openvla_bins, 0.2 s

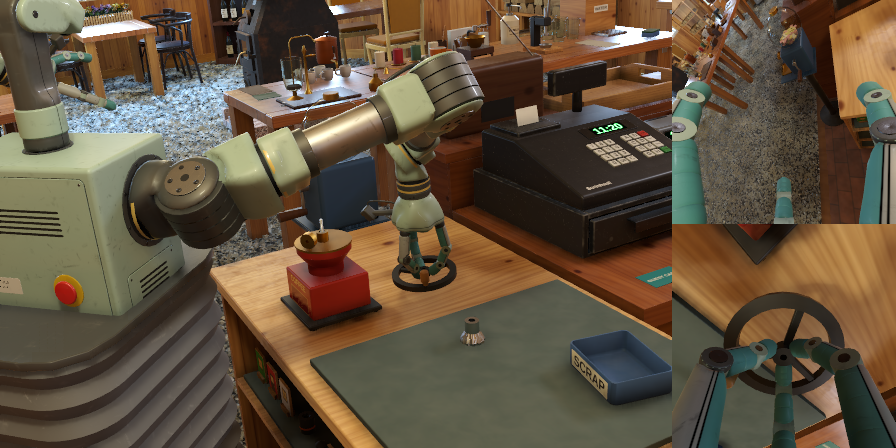R 162 81 1484, 15 90 40, 69 -39 61, 15, tips 0 -17 146, 13 7 146, -14 8 146. L -482 -245 1542, 60 17 78, 73 29 -62, 142, tips 0 82 147, 71 -41 147, -71 -41 147. Base. Camera 1590, -10 -93 -36

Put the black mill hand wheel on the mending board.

131 146 136 123 129 133 1 128 128 128 128 128 128 128 128 128 128 128 128 128 128 128 255 128 128 128 128 128 128 128 128 128 128 128 128
